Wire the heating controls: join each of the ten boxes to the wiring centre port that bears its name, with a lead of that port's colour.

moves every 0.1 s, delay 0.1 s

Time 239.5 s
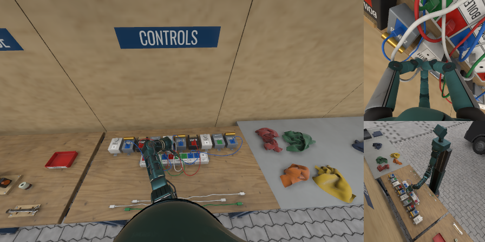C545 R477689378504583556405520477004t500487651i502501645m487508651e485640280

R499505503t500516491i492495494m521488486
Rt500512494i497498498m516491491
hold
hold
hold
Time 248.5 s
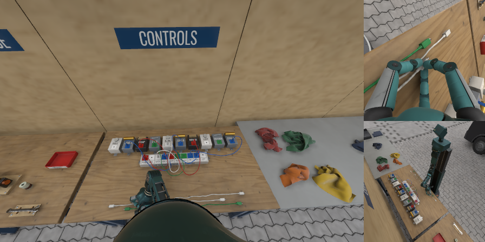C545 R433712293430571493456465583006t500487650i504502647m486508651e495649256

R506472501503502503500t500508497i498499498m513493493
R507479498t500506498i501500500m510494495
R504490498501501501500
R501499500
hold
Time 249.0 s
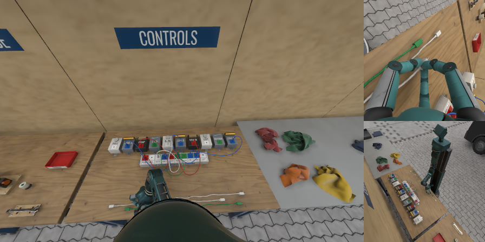C545 R435704293428570497459462583006t500486651i504502647m486508652e498650251

R500500502501500500500t500508496i498499499m513493493
R505493502505501502500t500510495i495497497m516491491
R511484504511503504500
R520474507518502503500t500511495i494497497m517490491
R526466511524500501500m517491490
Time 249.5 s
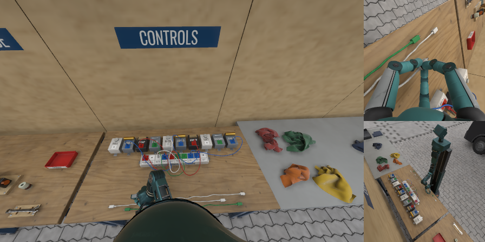C545 R437701294427568503462455581005t500487651i503502646m486508652e501650247

R532464515526498498500t500512494i494497497m518490489
R535467518527496495500t500514492i493496495m520488487
R539472520526494491500t500516491i491495493m522487485
R543476521525494487500t500517491i490494493m523487484
R548480523522493483500
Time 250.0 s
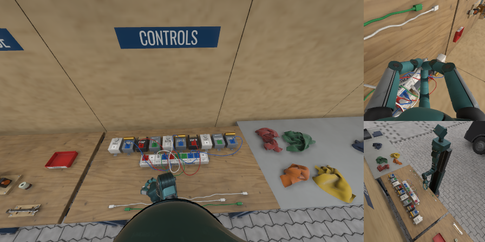C545 R456683304430565530453426548004t500487651i502501646m486508652e505649234

R551484525520492480500
R552488527517492478500
R552491528515492477500i492495495m523486484
R553493528512492475500
R554494528511492474500
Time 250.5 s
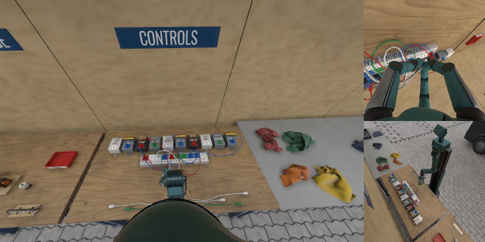C545 R482676317449574544424438517003t500487651i501501646m486508652e503649234

R553494528510492474500
R553494527509491474500
R553494528508491473500
R552495529507491473500
R551499531506492472500t500517490m523485483
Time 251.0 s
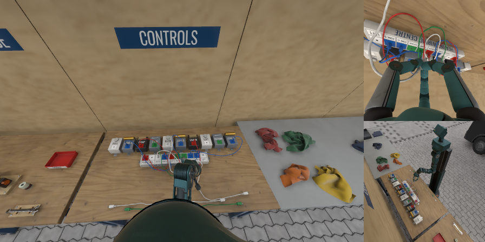C545 R510673331478583551403476496003t500487651i501501646m486508652e501650241

R551504532504492473500
R547513533503491474500
R543523534502490476500i493496495m523485483
R534534534501491481500m523485483
R526542533501493486500m523485483
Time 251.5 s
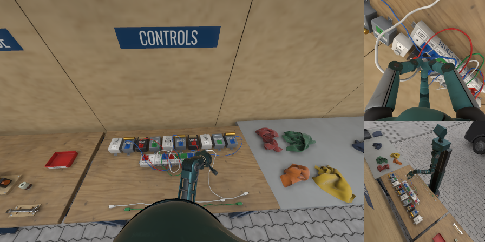C545 R534679347506584554404520479003t500487651i501501646m486508652e502650248

R516542528501496492500i493496496m523485483
R509536521m523485483
R503524513m523485483
R501513507500500500500m523485483
R500505503i493497496m523484483
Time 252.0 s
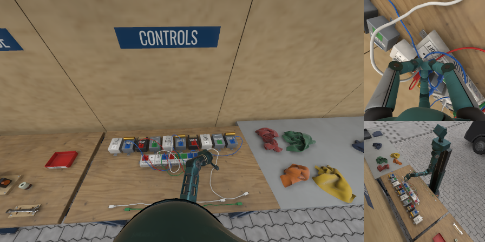C545 R541695358511583555408529475003t500487651i501501646m486508652e504649257

Rm523484483
Rm523484483
Rm523484483
Rt499517490m523484483
Rt499517490m523484483
Rt499517490i494497497m523484483
Rt499517490m523484483
Rt499517490m523484483
Rt499517490i494497497m523484483
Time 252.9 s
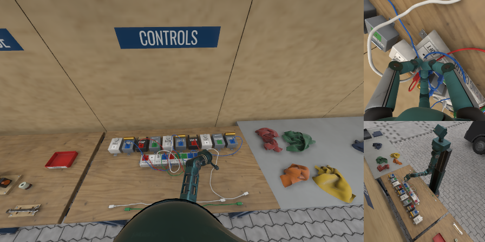C545 R541696359511583555408529475003t500487651i501501646m486508652e505649258

R500501501t499517490i494497497m523484483
R501504502499501501500t499517490i494497497m523483483
R501508503i489494492m524486484
R500509502
R499506502499500500500
R499503506
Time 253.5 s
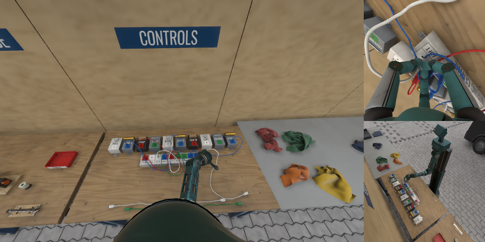C545 R541699359511583554407528476003t500487651i501501646m486508652e505649259

R500501510
R501500512
R502500513
R504500514
R507500514
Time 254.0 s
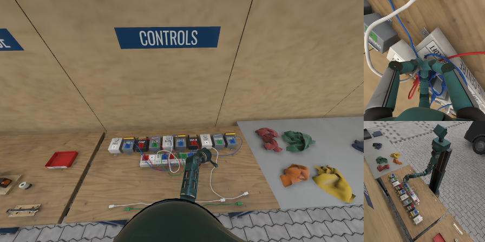C545 R541700364511584554407528475003t500487651i501501646m487508652e506648264

R507499511
R505498504
R502497491
R500496481
R499497483
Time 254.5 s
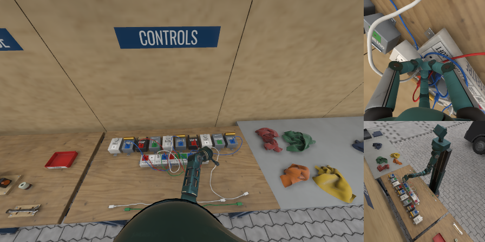C545 R543699364511584554407528475003t500487651i501501646m487508652e506647266

hold
hold
hold
hold
hold
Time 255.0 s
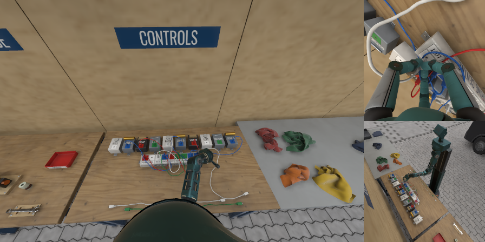C545 R543698361511584554407528475003t500487651i501501646m487508652e506648262

hold
R499501501501500500500
R498504504
R498505506
R498504505
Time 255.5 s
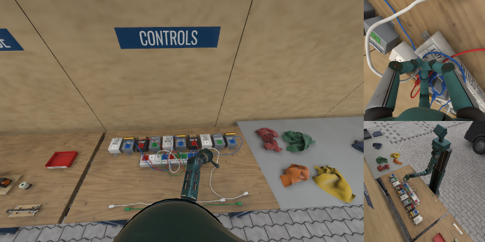C545 R543699363511583554407528476003t500487651i501501646m487508652e506648263

R499503503
R499503501
R499505500
R500507500
hold
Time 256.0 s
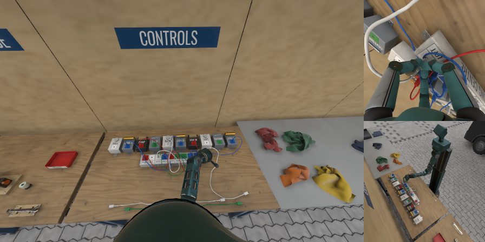C545 R543700364511583555407528476003t500487651i501500645m487508652e506648264

hold
hold
R500506500496500501500t500520488i486492489m528484480
R500507500493500501500t500525484i481489484m533481473
R500508501492500502500t500526483i480489482m534480472
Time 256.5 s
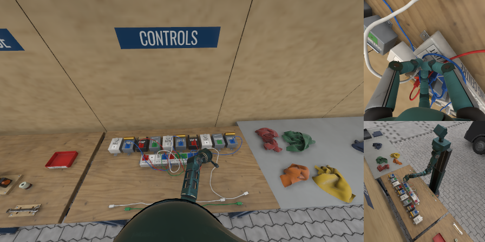C545 R543701364511584554407528475003t500487651i501500645m487508652e506648265

R500509500493500502500
R500511499
R500512500
R500514500
R500515500
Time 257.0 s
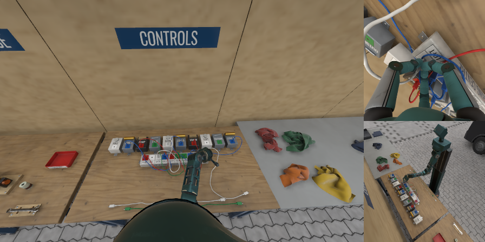C545 R543701364509587548407525473002t500488651i500500645m487508652e507647268

hold
hold
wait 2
R500506500499500500500
R500503500500500500500i481489484
R500501500t500518489i489494491m526485481
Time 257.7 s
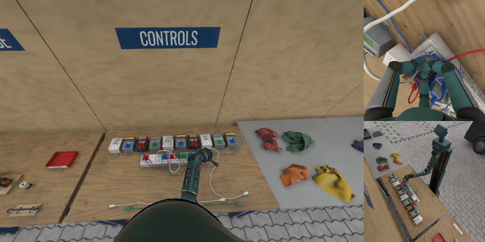C545 R543702364509587549407525473002t500488651i500500645m487508652e507647268

R500500500t500503497i505503502m509495494
R500499500t500492501i517510507m496502500
R500498500t500491502i520511508m494503501
R501496500t500491502m494503501
R501493500t500493502i507504502m494503501
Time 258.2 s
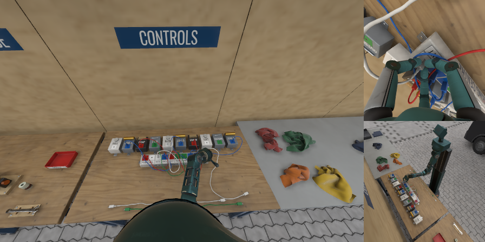C545 R543702363509587548407525473016t500482651i512507650m485509652e507647266

R500488499t500494502i503502501m494503501
R499483497i501500500m494503501
R499476495t500496501m494503501
R499470493i499500500
R499465492
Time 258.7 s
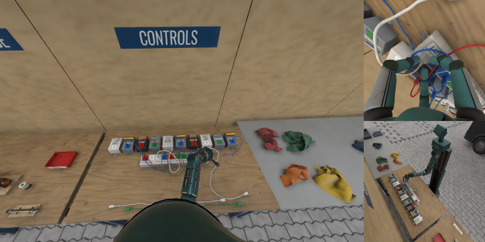C545 R542696361509587548407525473028t500477653i519511653m481511652e506647264

R500466489501502501500t500502500m501499500
R507469484503507504500m503498500
R515474478506514509500t500502499i498499499m502499499
R519480476510522513500t500505498i492495497m508496497
R517487478512526517500t500501500i501500500m501499500
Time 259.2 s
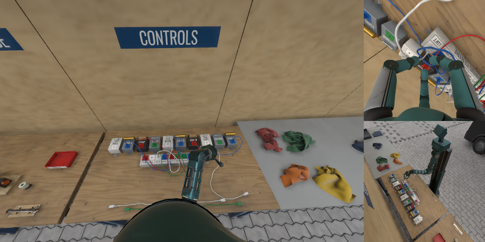C545 R545679355509585552403520483028t500478653i518511653m480511653e506648260

R515492481513528518500i502501501
R514496482513528518500
R514498483513528518500
R514499483513528518500
R514500483513528518500
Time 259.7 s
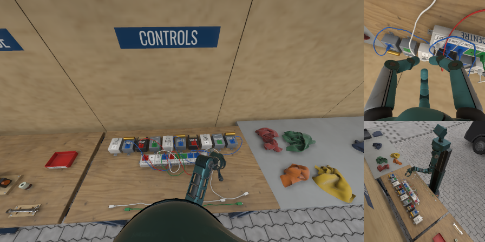C545 R553675345512575565406488531025t500479653i518510653m482510652e506649255

R513502483512528518500
R513503483512528518500
R513503483512529517500
R512504483512529517500
R512505484512529517500
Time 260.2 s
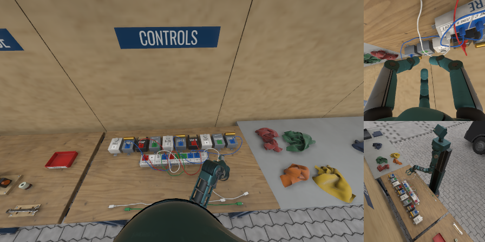C545 R560675337524565572441451564025t500479653i518510653m482511652e505650251

R512505484512529517500
R512506484512529517500
R512506484512529517500
R513507484512529517500
R512507485513529516500
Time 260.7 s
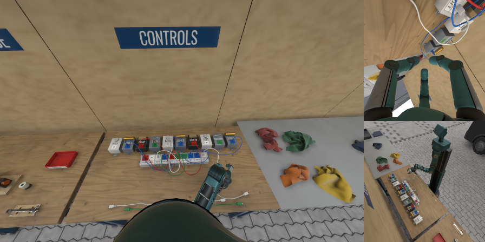C545 R567678328542560568495426568025t500479653i518510653m482511652e505650249

R512508485513530516500
R512508486514530515500
R513507486514529515500
R512508486515529514500
R512509486515530514500
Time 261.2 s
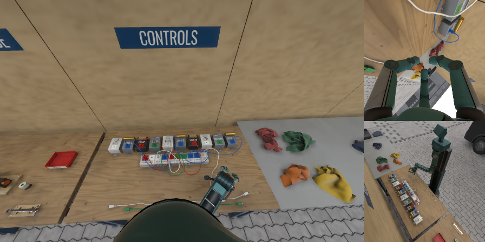C545 R573682321558559556546419538025t500479653i518510653m482511652e505650248

R512510487515530513500
R512509487516529512500
R512510487516529512500
R513511487516529513500
R513512488517530512500
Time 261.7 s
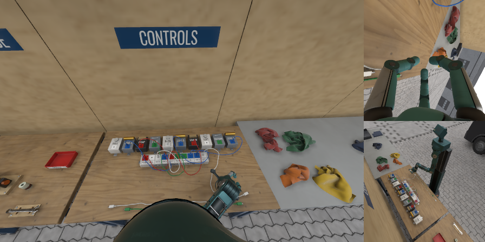C545 R580687313569561539570430485026t500479653i518510653m482511652e503650246

R514513488517530512500
R514515487516529512500
R517518487515528512500
R518523486512522509500
R519526487507514505500
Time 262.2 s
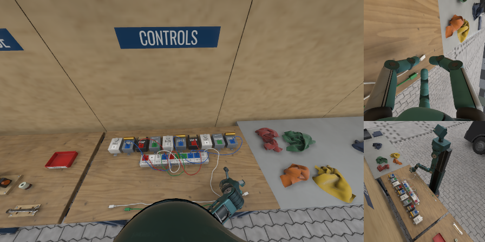C545 R588694306570569520561457433026t500479653i518510653m482511652e504650246

R514521490503507502500
R508512494
R503504498
hold
R500500500
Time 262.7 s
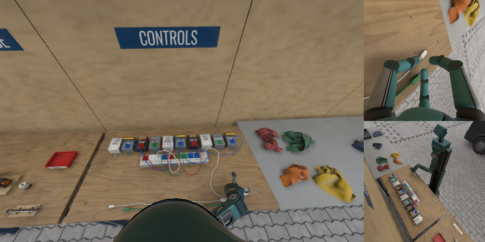C545 R594703302569571515553465423026t500479653i518510653m482511652e506650247

hold
hold
R514510501500495500500
R526520502499491500500
R526523503499492500500
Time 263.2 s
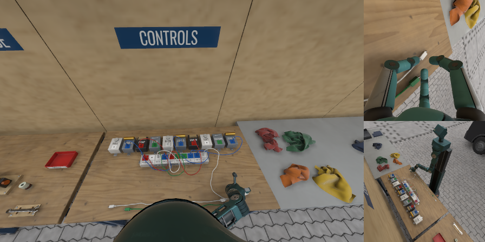C545 R597705302568571518556465425026t500479653i518510653m482511652e508650248

R516519503
R508514502
R504509501t500503500i497498500m502499500
R501505500t500505500i495497500m504497500
R500505499
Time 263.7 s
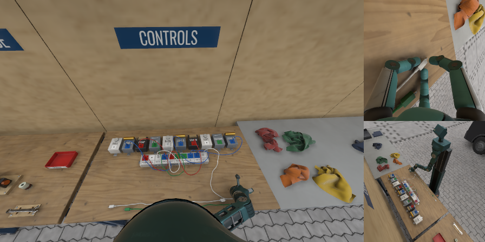C545 R604713304568571521560464428022t500482652i517510653m483510652e518648252

R501507500t500501500i496498499m503498499
R501509500t500505497i491495495m508495495
Rt500509496i487492492m513492493
R499508499t500510495i487492491m515492492
R499506499t500509496i491495495
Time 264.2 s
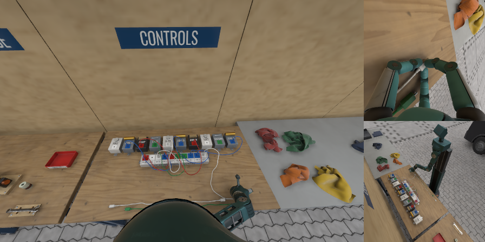C545 R605713304568570522560464428009t500486651i508504649m486508651e519648253

R499500499
R498491499i493496497
R496478499
R493470498t500508496i499500500m511493494
R493478498t500507497i502501501m509494495
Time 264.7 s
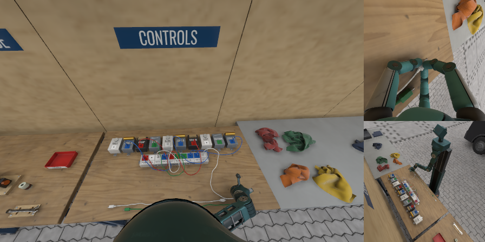C545 R603708303567571521560464428006t500486651i504502647m487508651e516648251

Rt500508496i501500500m510493494
R500499500t500507497i502501501m509493495
Rm508493495
R501500500m508493495
Ri500499500m508493495
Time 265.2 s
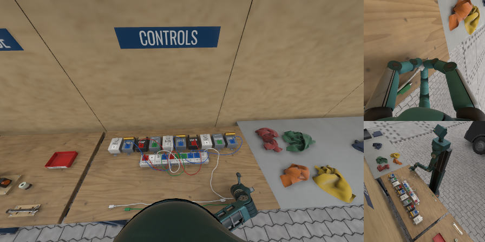C545 R602704303567571521560464428008t500486651i506504648m487508651e514649250

R498498500t500508496i498498499m510491494
R496489504498496498500t500511495i495496497m513490492
R493478508496490495500t500511494i494496496m513489491
R492471511492483492500t500512494m514488491
R491472511489478490500i496497498m514488491
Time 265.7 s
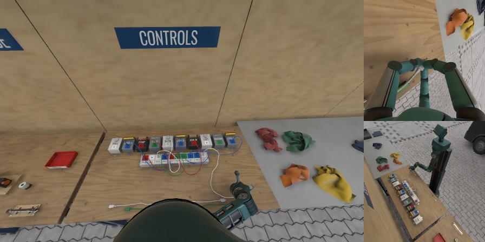C545 R600698305568569525564459435006t500486651i505503647m487508651e513649250

R491473512487476489500i497497498m514488491
R491476511487476489500m514488491
R491479512487476489500t499512494m514487491
R490481513487476489500t499512494i497498499m514487491
R489482514487475488500t499512494m514487491
